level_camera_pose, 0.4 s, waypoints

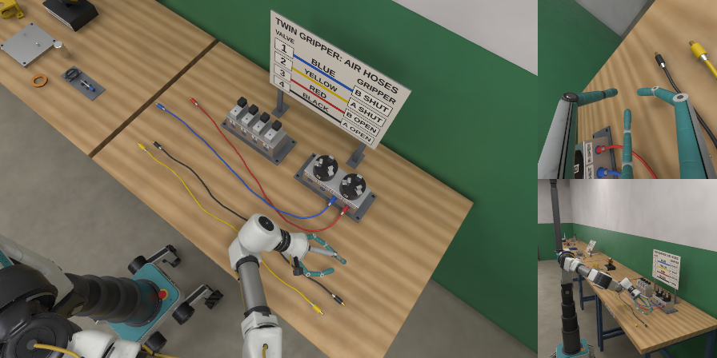R 205 1045 164, 78 60 -16, -58 80 14, 43, tips 0 -28 200, 24 14 200, -24 14 200. Camera 1998, 0 92 38, 100 -1 0
R551761291578560484442580514043t500500500i500500500m500500500

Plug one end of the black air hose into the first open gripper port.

R547767267555562444457579544043
